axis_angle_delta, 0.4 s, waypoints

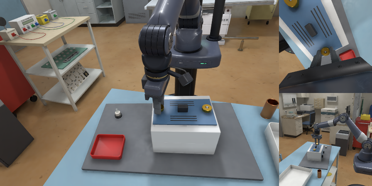R 637 -80 956, 0 0 -100, 99 -11 0, 29. Base. Camera 1026 -6 1345, -73 -25 -63, -23 97 -12

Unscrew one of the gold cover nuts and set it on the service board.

position: 0.0 0.0 0.0; rotation: 0.01 0.00 1.00 50.6; gripper: 2.3
base: 0.0 0.0 0.0
